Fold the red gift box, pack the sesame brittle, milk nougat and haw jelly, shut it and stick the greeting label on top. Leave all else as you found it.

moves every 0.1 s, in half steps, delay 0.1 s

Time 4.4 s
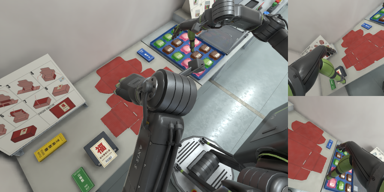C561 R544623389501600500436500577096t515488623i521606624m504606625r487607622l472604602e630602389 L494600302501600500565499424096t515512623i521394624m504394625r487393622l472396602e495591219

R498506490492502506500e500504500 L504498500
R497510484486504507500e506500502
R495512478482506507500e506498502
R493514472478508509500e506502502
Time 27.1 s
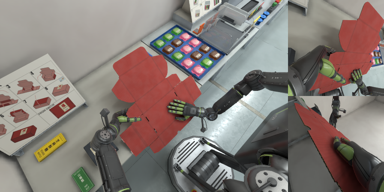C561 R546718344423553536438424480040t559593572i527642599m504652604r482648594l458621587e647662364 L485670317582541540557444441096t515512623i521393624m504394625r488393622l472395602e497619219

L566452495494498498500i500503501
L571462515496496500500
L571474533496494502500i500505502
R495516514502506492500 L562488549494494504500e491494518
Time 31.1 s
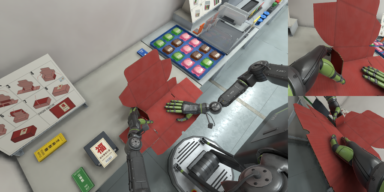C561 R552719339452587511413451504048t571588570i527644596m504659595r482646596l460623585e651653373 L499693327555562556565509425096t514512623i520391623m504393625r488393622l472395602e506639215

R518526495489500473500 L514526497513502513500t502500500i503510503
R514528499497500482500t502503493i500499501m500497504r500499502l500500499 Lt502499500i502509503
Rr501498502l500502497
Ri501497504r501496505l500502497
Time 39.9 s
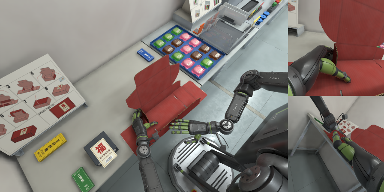C561 R552707305449586501414449502043t574592559i526643596m504657597r482650591l462624582e641660365 L503701327543559568571524434096t532514621i521401626m504393625r488393622l472395602e521655211

R491492528499500478500r499497503l495495506
R506498510498502494500r499496506l496496506 Lt475501499i501506502
R548502498500502510500r498493508l498496506 Li500506502l500502501
R590502496499502520500r499490510l501496506e596522501 Lt474500499i500506501
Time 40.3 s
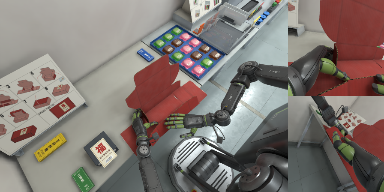C561 R551704310462593501407462501041t574592559i526643596m504653601r482648593l457624584e636653371 L503701327543559568571524434096t532515621i521402626m504393625r488393622l473396602e521655211

R606500513497498512500r499497504l506495506e605498517 Ll499502501
R603498533498496500500r500506493l507500501e599470531 Lt473499499i501505501
R598500545498496494500r501506493l506503496e599454533 Lt473499498i501504501l499501501
R594498546500496492500r501505493l502504494e599444529 L508516498t472499498i501505501
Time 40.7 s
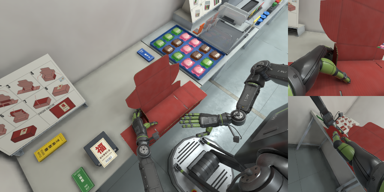C561 R571703312454589500411454499041t574592559i526643596m504653602r482643601l462620589e658653374 L503701327543559568571524434096t531515621i520403626m504393625r488393622l473397603e521655211

R596502551500494490500r500505493l497503496e597434527 Li501505501
R592502552501490488500r499504493l495503495e593424520 Ll499500500
R590504554501490484500r498501497l496502497e590418512 Lt471499498i501506502l498499499
R587506556501490482500r498497503l497501498e584416504 L506514498t472499498
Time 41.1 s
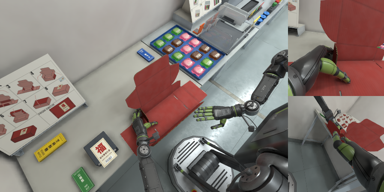C561 R592703323460592498409460494041t574592559i526643596m504653602r483649592l462624584e679639379 L503701327543559568572524434096t530515621i520402626m504393625r488393622l473397603e521655211

R585510558501488480500r500495507l497503495 Lt474499498i502506501
R578508554501490482500r500495507 Lt475499498i502506501l499499499
R547506532499496488500r498495507l500502497 Lt473499498i502504501
Rr499496506l501501499 Lt476499499l501503501
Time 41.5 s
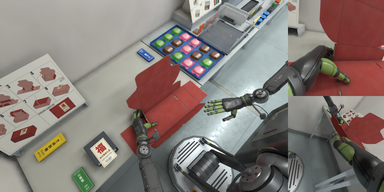C561 R611704334472596496405472486041t574592559i526643596m504653602r483646595l459625583e697621378 L503701327543559568572524434096t530515621i521403626m504393625r488393622l471396602e521655211

R500502502500500498500r500499502 L506516500t478500499l501501501
Rr501500500l500500499 Lt475499498
Rr501502497l500499501 Li501503500
Rr500505494l501498502 Lt477499499l500499500
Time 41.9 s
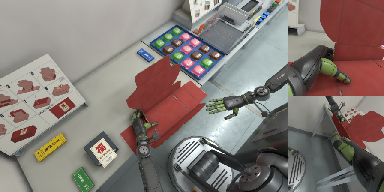C561 R613705335474596496405474486041t574592559i526643596m504653602r482643601l460625583e698620377 L503701327543559568571524434096t531516621i521402626m504393625r488393622l472396602e521655211

Lt480500499i501502500
R496500500 Lt482500499i500502501l500501500
Rr500500499 Lt479500499l500501500
R498500502r500499501 Lt481500499
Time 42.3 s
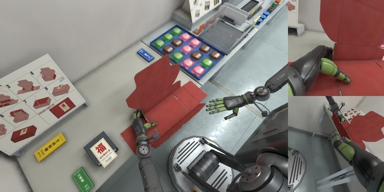C561 R613705335474596496405474486041t574592559i526643596m504653602r482647595l461623585e698620377 L503701326543560568571524434096t531515621i521402626m504393625r488393622l473396602e521654211

R498500500r500498502 Lt481500499l499498499
Ll499499500
L508514498
L508514500504504510500
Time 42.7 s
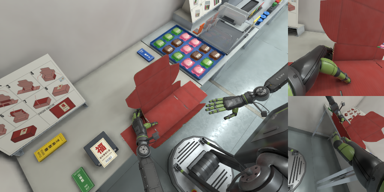C561 R612705335474596496405474486041t574592559i526643596m504653602r482645597l461623585e698620377 L503701327543560568571524434096t532515621i521400626m504393625r488393622l472395601e521655211

L510512500506506510500i501504501l500502501
L510512502507508512500l500501500
L510510502509508514500i501503500
L510510502509510514500
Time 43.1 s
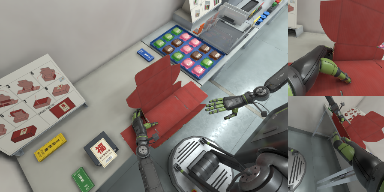C561 R612705335474596496405474486041t574592559i526643596m504653602r482645597l461623585e698620377 L503701327544559568569527432096t533516621i520401626m504393625r488393622l472397602e523657212

L510512502511510515500l500499500
L510512504511510515500i502503501
L510514502509508514500i502505502
L510514502507506514500
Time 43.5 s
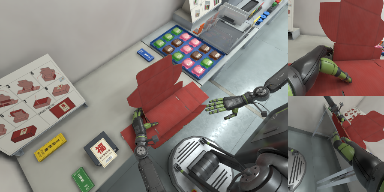C561 R613705335474596496405474486041t574592559i526643596m504653602r483645598l461623585e698620377 L504700327546557568564532430096t536515621i520401626m504393625r488393622l472395602e527661213

L508514500505504512500i503504501
Rr498501499 Lt479499500
Li503502500
Rr497501498
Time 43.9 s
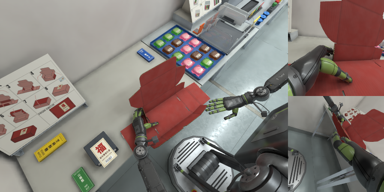C561 R613705335474596496405474485041t574592559i526643596m504653602r483645598l461623585e698620377 L504700327547556568562535430096t537516620i520403626m504393625r488393622l472395602e528662214

Li502502501
Li502503501
Rr499501499 Li502503501
R520504503500494494500r501501499
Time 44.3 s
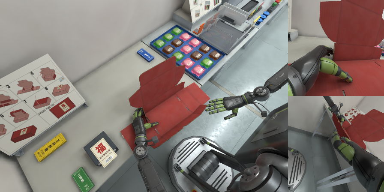C561 R612705335474597496405474485041t574592559i526643596m504653602r481645597l461623585e698620377 L504700327547556568562535429096t538515620i521402626m504393625r488393622l472395602e528662214

R554512505503484486500r502501500 L508514502
R558518511507476480500r503500501e516470495
R529522515507474478500r501499501e475478521 L506514500i501502500
R501522520507474476500e432482545 Lt478498501
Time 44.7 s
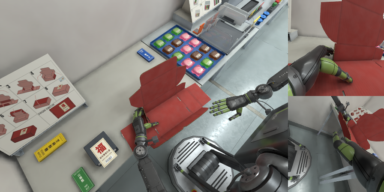C561 R621708336483599496405483475041t574592559i526643596m504653602r483646596l461623585e701616376 L504700328547556568562535429096t538516620i522403626m504393625r488393622l472395602e528662214

R491522526509474476500r499499500e416480550
R489522531509472478500r499500500e418480542 Li500503501
R484522535509472480500e424486532 Li500504502
R480516535507476486500e435490523
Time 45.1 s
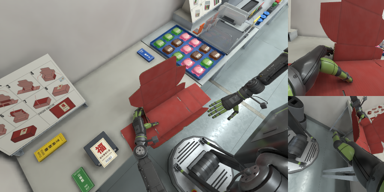C561 R622713342500600501411500455041t574592559i526643596m504653602r483645597l461623585e686612386 L504701328547556568561534429096t538516620i521403626m504393625r488393622l472395602e528662214

R478510535502482494500e455488516 Li501504501
R480504533500488498500e472490509 Lt477497501i502503500
R485500531500492500500e480492505 Li502501500
R484498533500492500500l497499501e486488505 Lt477496502i502498499
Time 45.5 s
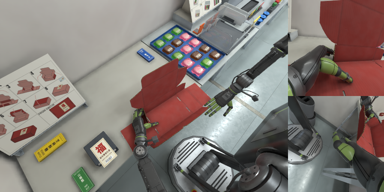C561 R618716350506600504418507443041t574592559i526643596m504653602r482645597l462623585e675609390 L504701328546556569562535430096t538517620i520403627m504393625r488393622l472395602e528662214

R484498535500492500500l494499501e488492503 Li503497499
R482500535498492500500l492498501e498504500 L508514502i503496499
R482500535498492500500l491499500e514518495 Li504496499
R482498535498492500500l492500498e524526491 Lt474500500i504496499
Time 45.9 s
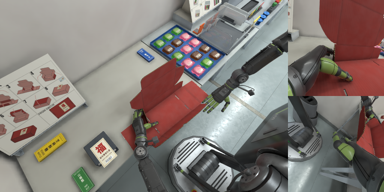C561 R615716357505600505423507437041t574592559i526643596m504653602r482645597l460622586e673608390 L504701328545556570563535431096t540512621i519399626m504393625r488393622l472395602e529663214

R482498535500492500500l496502497e516524493 L510512502t476502500i505498499
R482498533500492500500l501504495e508522494 L508514500t473503500i505499500
R485498529500494498500l506505494e508522494 L508514500t473504499
R489498522500496498500l508505494e504516496 Lt475506499i506501501
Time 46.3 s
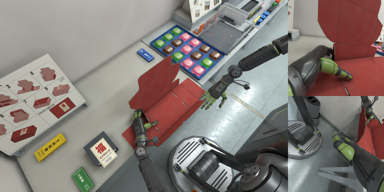C561 R611716364504600505428506431041t574592559i526643596m504653602r482645597l457623585e677613389 L503701328545555570563535431096t541509622i519393624m504393625r488393622l472395602e530663214

R493498512l506504494e498504500 L510514502t475507498
Rl500504494 Lt474508498i505503501
Rl492503495 Lt474509498
Rl488502495 Lt474510498i504503501
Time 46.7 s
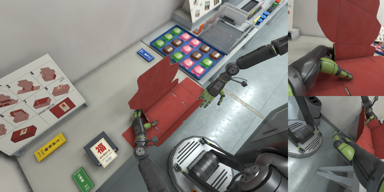C561 R610716367504600505429507430041t574592559i526643596m504653602r482645597l467627581e677615388 L503702328546555570563535431096t541509622i522393624m504393625r488393622l472395602e529663215

Rl488501495 Lt474510497
Rl488500496 L510516498t474511497
Rl490500496 Li503503501
Rl494501496 Lt474511497i503505501
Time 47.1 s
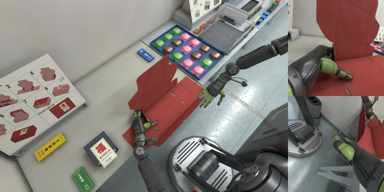C561 R610716367504600505429507430041t574592559i526643596m504653602r482645597l456627579e677615388 L503702328546555570563535431096t541510622i522393624m504393625r488393622l472395602e529663215

Rl501502496 Lt475510497i502506502
Rl508503496 Lt477510497i502507502
Rl511503497 Lt477510497i502508502
Rl510503496 Lt476510498i502510503
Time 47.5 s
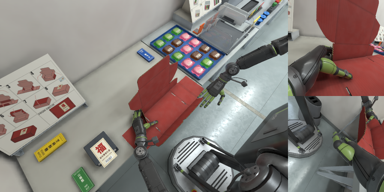C561 R610716367504600505429507430041t574592559i526643596m504653602r482645597l456627579e677615388 L503702328545555570563536431096t541508622i522395624m504393625r488393622l472395602e530664215

Lt475509498i501510503
Rl501502496 Lt474508498i501510503
Rl492501497 Lt473507499i501511503
Rl488501497 Lt472506499i501512503
